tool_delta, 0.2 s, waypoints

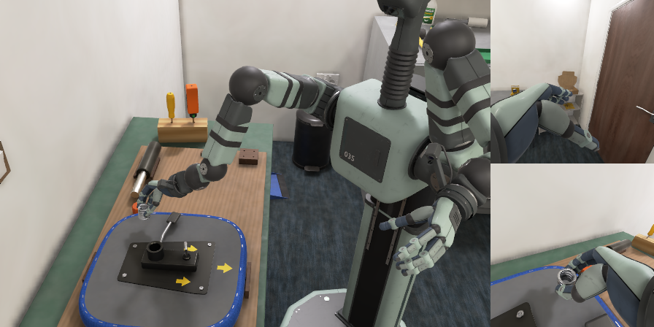R -269 854 986, -56 75 -35, -53 0 85, 26, tips 13 15 104, 18 53 105, 4 54 105, -11 48 102. L 243 523 531, -88 47 -7, 5 23 97, 81, tips 13 10 103, 18 -89 104, 3 -89 105, -11 -90 102. Base. Camera 992, 1 58 82, 100 -2 0

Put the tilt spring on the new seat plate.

R506449481511500487485t501516497i499491497m499493498r500500500 L500500500 B500500500
